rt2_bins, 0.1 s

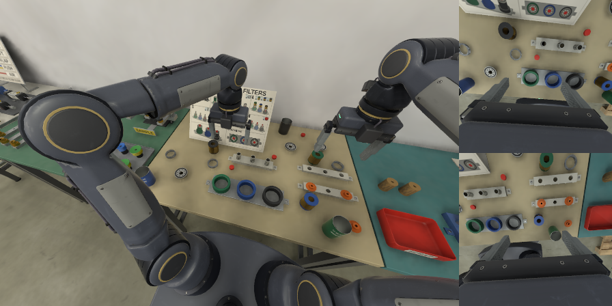R 395 -207 298, 0 0 -100, 0 -100 0, 110. L 431 122 234, 0 0 -100, 0 -100 0, 110. Base. Camera 49 22 621, 62 16 -77, 25 -97 0

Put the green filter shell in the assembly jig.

0 128 128 128 128 128 128 0 128 128 128 128 128 128 0 130 131 128
